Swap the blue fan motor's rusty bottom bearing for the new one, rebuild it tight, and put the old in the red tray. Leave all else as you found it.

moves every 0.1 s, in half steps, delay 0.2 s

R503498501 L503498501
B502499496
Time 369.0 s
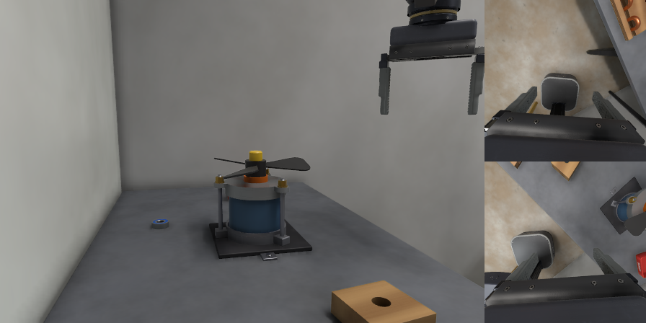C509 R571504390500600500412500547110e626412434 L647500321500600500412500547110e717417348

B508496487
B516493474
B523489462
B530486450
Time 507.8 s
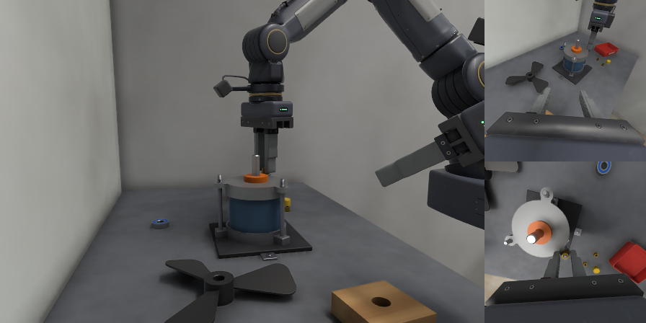C509 R510531419500600500467500595021e565425449 L544521357435553555565500576056e627441283

R502500499500610500500e499496483
R502498499500608500500
R501498502500610500500
R502498499500610500500
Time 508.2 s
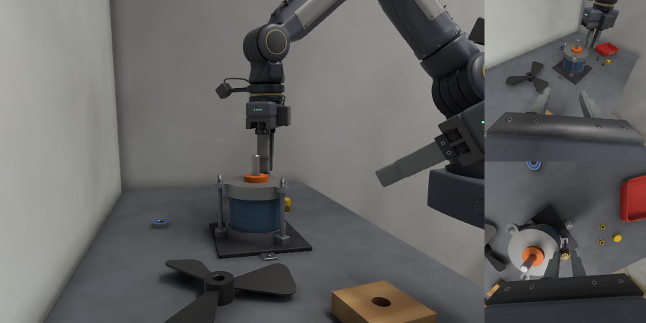C509 R510531419500600500548500588021e566423445 L544521357435553555565500576056e627441283

R502498499500608500500
R503498501500610500500
R503498501500610500500
R502500499500608500500
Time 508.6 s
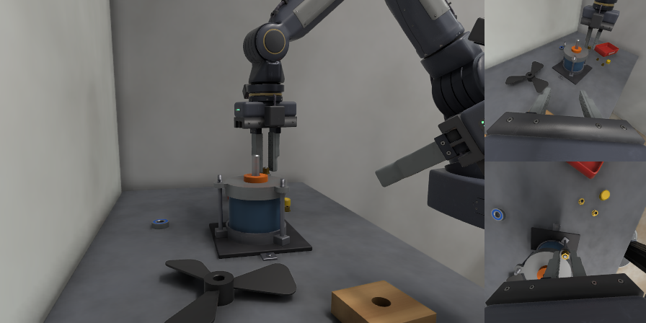C509 R510531419500600500598500522021e567422439 L544521357435553555565500576056e627441283

R502500499500600500500
R503498501500562500500
R501498502501522502500
hold
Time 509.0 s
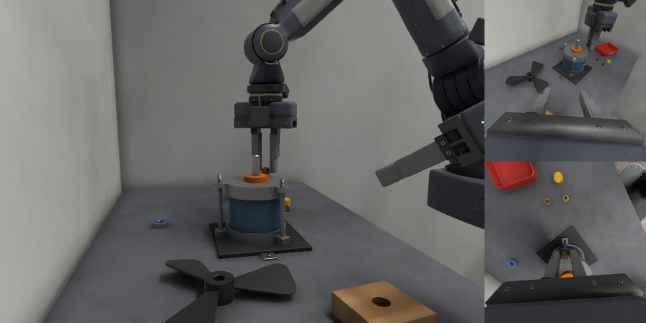C509 R510531419500600500590500456021e568421433 L544521357435553555565500576056e627441283

R502498499500500500500
hold
R503498501500500500479
R503498501500496500500
R501498502500490500500
R501500502500474500500
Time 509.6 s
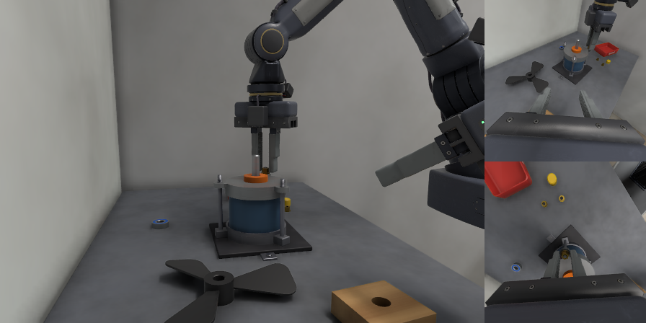C509 R510531419500600500589500454021e568421433 L544521357435553555565500576056e627441283

R503500501500454500500
R503500501500426500500
R503500501500402500500
R503500501498392501500
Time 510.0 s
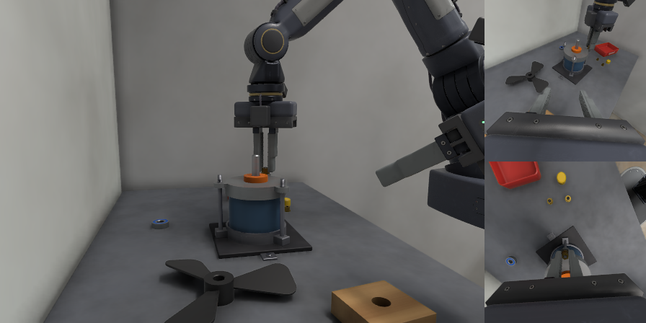C509 R510531419500600500598500480013e568421436 L544521357435553555565500576056e627441283

R503500501498390501500e493508534
R503500501500392500500
R503500501500392500500
R503500501500388500500
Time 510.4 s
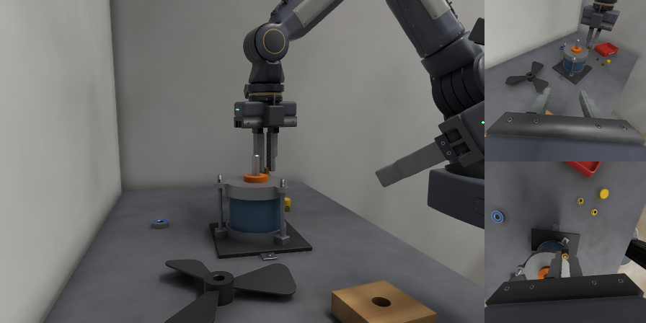C509 R510531419500600500582500557013e567423442 L544521357435553555565500576056e627441283

R503500501500390500500
R503500501500390500500
R503500501500388500500
R503500501500392500500
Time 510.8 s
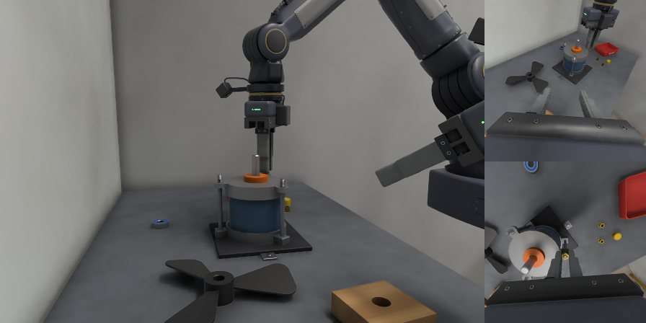C509 R510531419500600500512500599013e566424447 L544521357435553555565500576056e627441283

R503500501500390500500
R503500501500388500500
R503500501500388500500
R503500501500390500500e492514526
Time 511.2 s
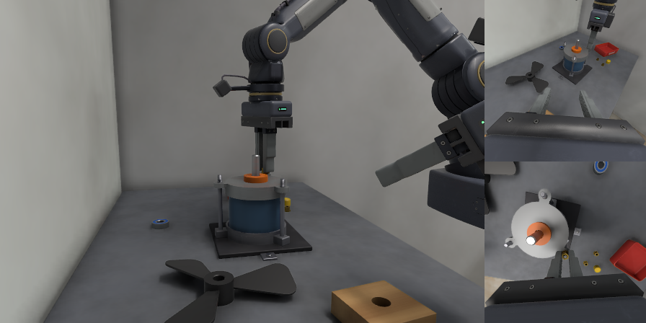C509 R510531419500600500435500576013e565426452 L544521357435553555565500576056e627441283

R503500501500392500500
R503500501500390500500
R503500501500392500500
R503500501500390500500
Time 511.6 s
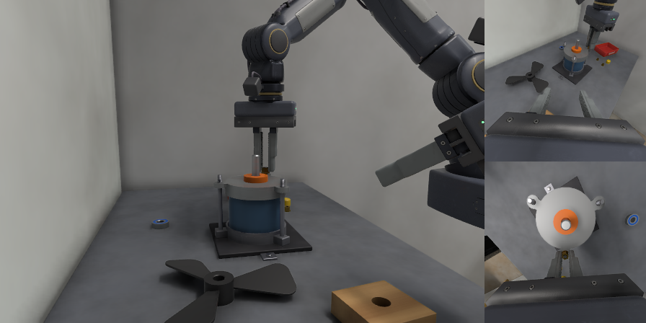C509 R510531419500600500400500502013e563428457 L544521357435553555565500576056e627441283

R503500501500390500500
R503500501500388500500
R503500501500388500500
R503500501500388500500
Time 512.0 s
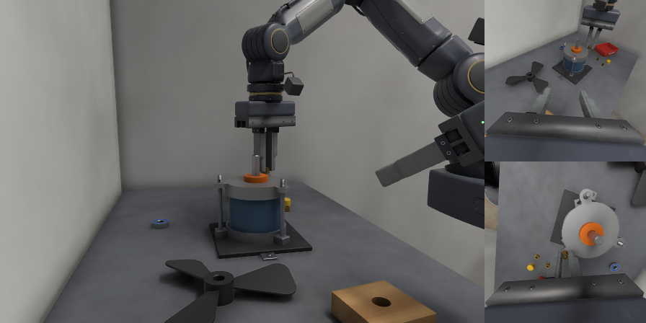C509 R510531419500600500430500428013e562431461 L544521357435553555565500576056e627441283

R503500501500398500500
R503500501500436500500
R503500501500476500500
hold
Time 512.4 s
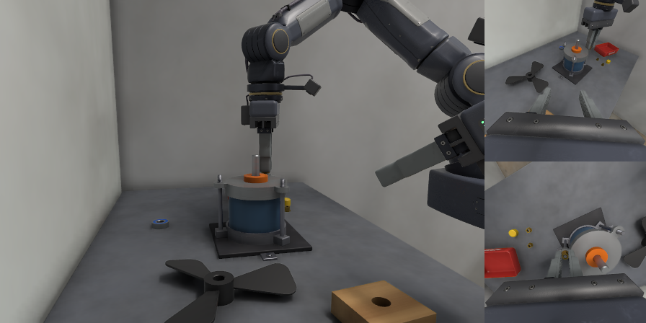C509 R510530419500600500501500400013e562433464 L544521357435553555565500576056e627441283

hold
R503500501500504500510
R503500501500510500508
R503500501500526500500
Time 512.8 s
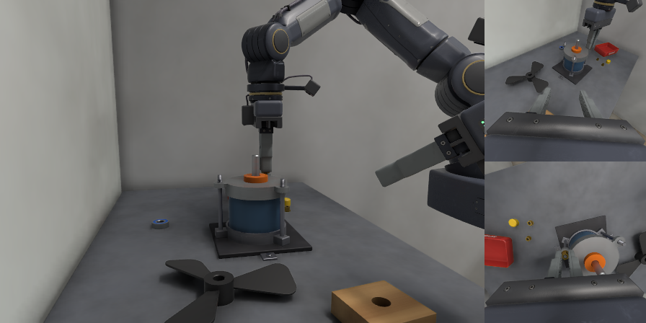C509 R510530419500600500505500400013e562433464 L544521357435553555565500576056e627441283

R503500501500546500500e498500496
R502496499501576502500
R502498499500598500500
R501498497500606500500
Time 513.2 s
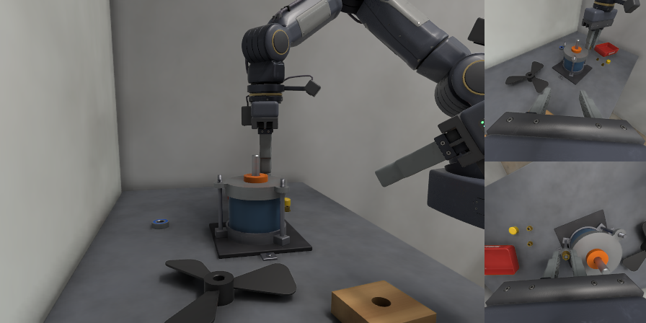C509 R510531419500600500478500403021e562432463 L544521357435553555565500576056e627441283

R500498500500608500500
R500496500500612500500
R503498501500610500500
R503498501500608500500
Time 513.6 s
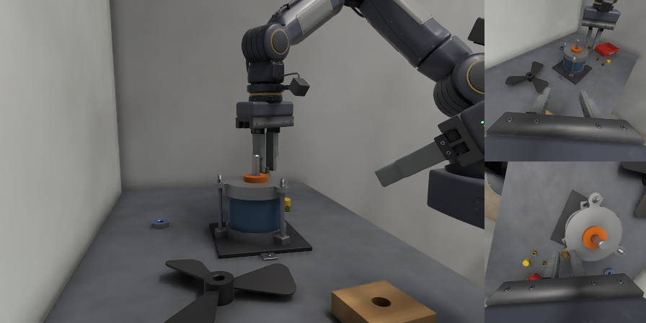C509 R510531419500600500414500449021e563429458 L544521357435553555565500576056e627441283

R502498499500608500500
R502498499500610500500
R502498499500608500500
R503498501500612500500e502494484
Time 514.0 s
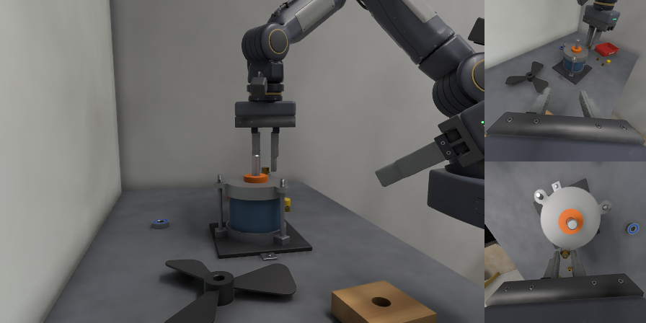C509 R510531419500600500404500529021e564427453 L544521357435553555565500576056e627441283

R503498501500612500500
R503500501500612500500
R502498499500612500500
R502498499500612500500
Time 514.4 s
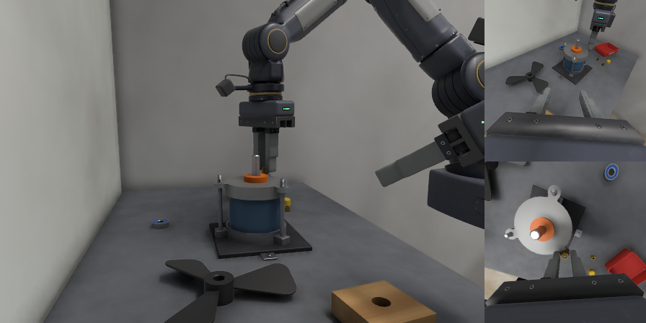C509 R510531419500600500457500590021e565425450 L544521357435553555565500576056e627441283

R502498499500610500500
R502500499500608500500
R503500501500612500500
R503498501500610500500
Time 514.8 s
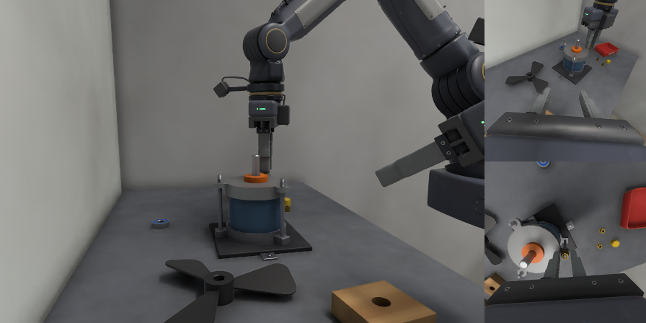C509 R510531419500600500539500592021e566423444 L544521357435553555565500576056e627441283

R502498499500610500500
R500498500500610500500e502498479
R501498502500610500500
R503498501500608500500
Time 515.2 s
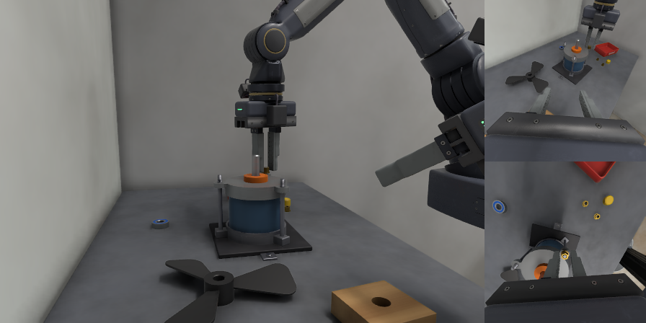C509 R510531419500600500595500532021e567422439 L544521357435553555565500576056e627441283

R502498499500604500500
R502500499500564500500
R503500501501522502500
R503498501
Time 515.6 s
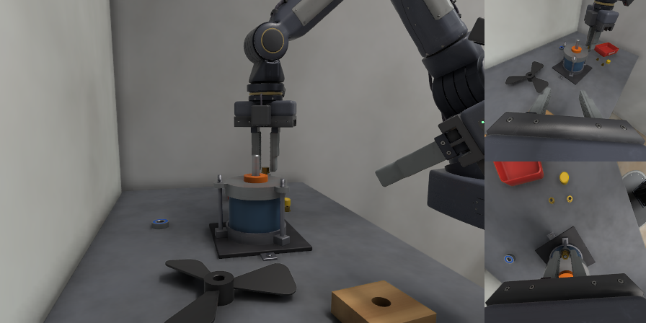C509 R510531419500600500591500458021e568421434 L544521357435553555565500576056e627441283

hold
R500498500500498500479
R501498502500496500500
R503500501500492500500
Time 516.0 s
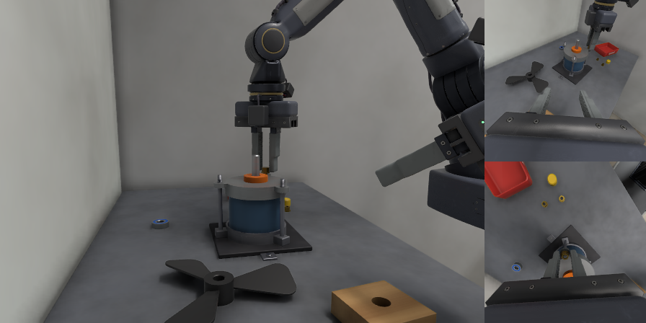C509 R510531419500600500589501454021e568421434 L544521357435553555565500576056e627441283

R502498499500476500500
R502498499500454500500
R502498499498426501500
R502498499500402500500
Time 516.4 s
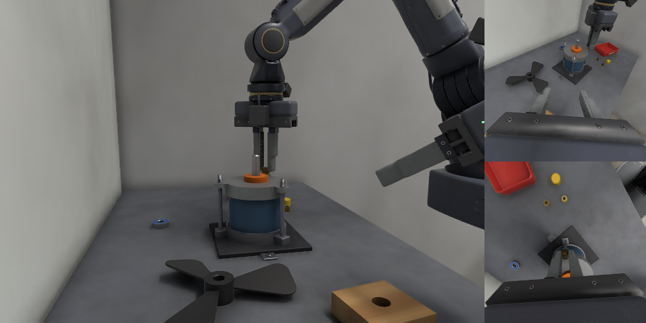C509 R510531419500600500594500467013e568421435 L544521357435553555565500576056e627441283

R502498499500392500500
R502498499500388500500
R502498499500392500500
R503498501499390498500
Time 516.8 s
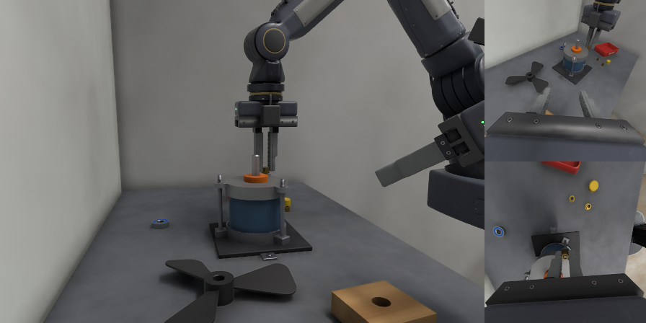C509 R510530419500600500592500539013e567422441 L544521357435553555565500576056e627441283

R504498500499390498500
R504498500500390500500
R504498500500392500500e493510527
R504498500500390500500
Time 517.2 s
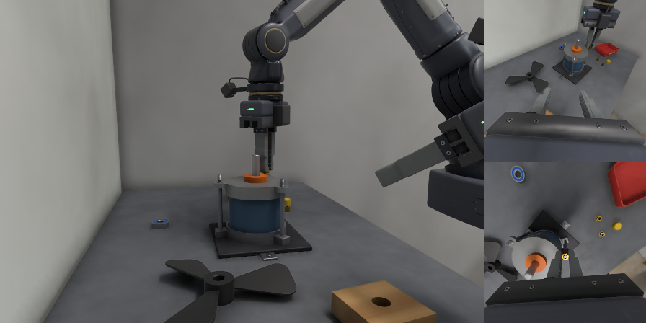C509 R510530419500600500532500595013e566424446 L544521357435553555565500576056e627441283

R504498500500388500500
R504498500502390499500
R503498501500390500500
R503498503500392500500
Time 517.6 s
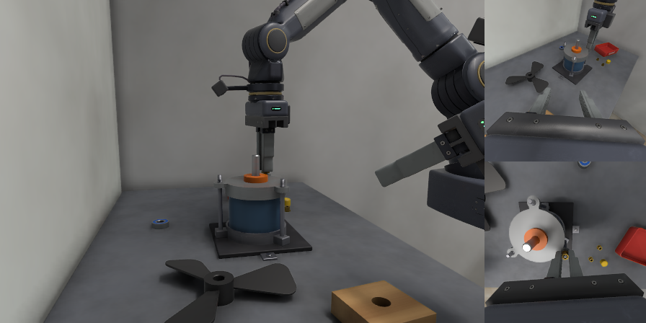C509 R510530419500600500452500587013e565426451 L544521357435553555565500576056e627441283

R503498503500390500500
R503498503500392500500
R503498503500390500500
R503498503500388500500
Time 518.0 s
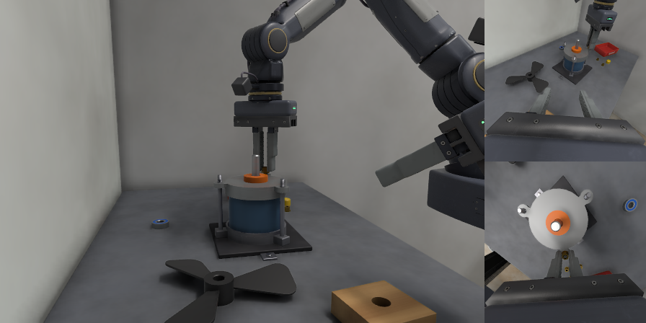C509 R510530419500600500403500524013e564428455 L544521357435553555565500576056e627441283

R503498503501390502500
R501498502501388502500e491516524
R501498502500392500500
R501498502500390500500
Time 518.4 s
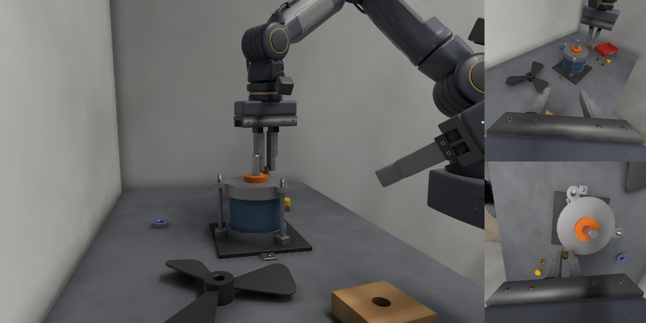C509 R510530419500600500418500443013e563430460 L544521357435553555565500576056e627441283

R501498502500392500500
R501498502500398500500
R501498502500436500500
R501498502500478500500
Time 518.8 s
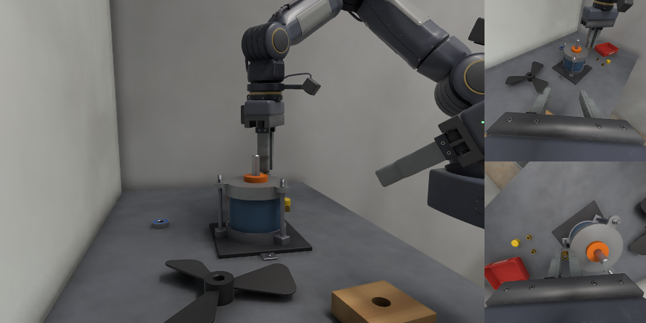C509 R510530419500600500486500401013e561433464 L544521357435553555565500576056e627441283

R501500502500496500500
hold
R501500502500502500510
R501500502500504500508
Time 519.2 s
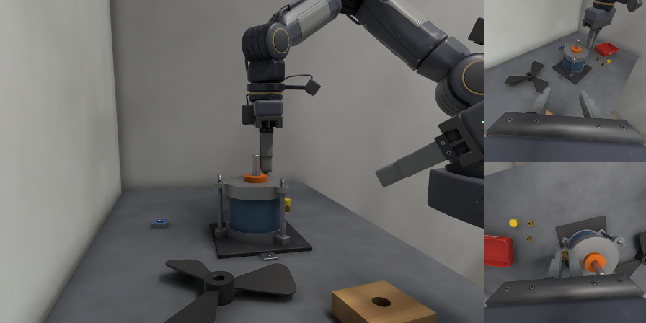C509 R510530419500600500506500400013e561434464 L544521357435553555565500576056e627441283

R501500502500510500500
R501500502500528500500
R502498499500548500500
R502498499500576500500
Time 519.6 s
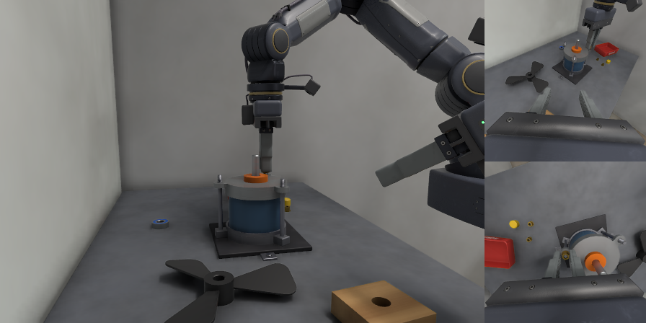C509 R510531419500600500496500400021e561433464 L544521357435553555565500576056e627441283

R502498499500598500500
R502498499501610502500
R504498498501612502500
R503498501500610500500e504492485
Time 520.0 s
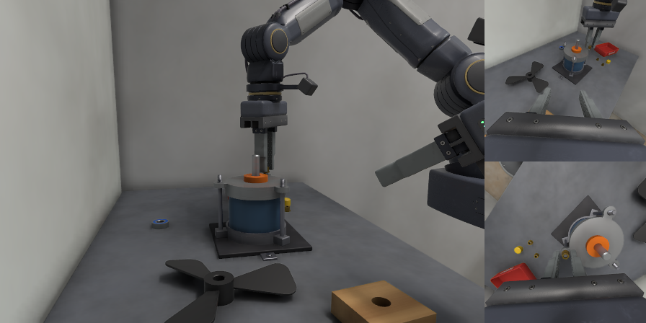C509 R510530419500600500434500425021e562430460 L544521357435553555565500576056e627441283

R503498501500608500500
R503498501500610500500
R502498499500612500500
R502498499500610500500
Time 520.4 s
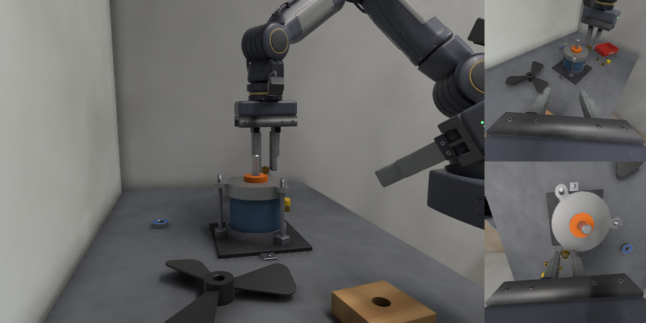C509 R510530419500600500400500499021e564428456 L544521357435553555565500576056e627441283

R503498501500608500500
R503498501500610500500
R502498499500610500500
R502498499500608500500
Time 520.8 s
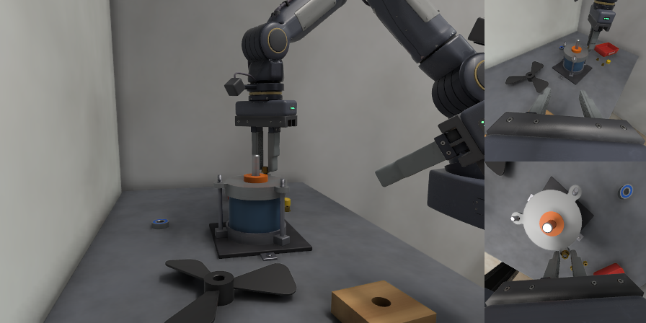C509 R510530419500600500432500574021e565426451 L544521357435553555565500576056e627441283

R503500501500608500500
R503500501500610500500
R502498499500610500500e502496484
R502498499500610500500
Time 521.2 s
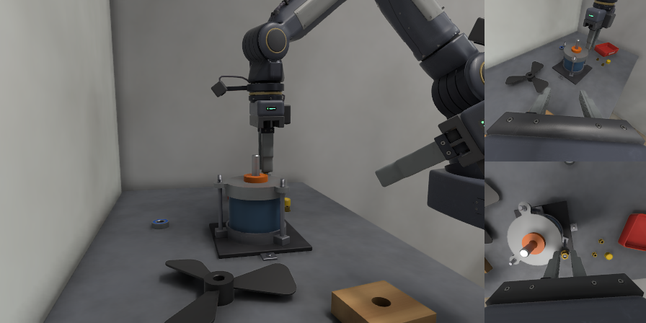C509 R510530419500600500509500600021e566424447 L544521357435553555565500576056e627441283

R501498502500612500500
R502498499500610500500
R502498499500608500500
R503500501500610500500
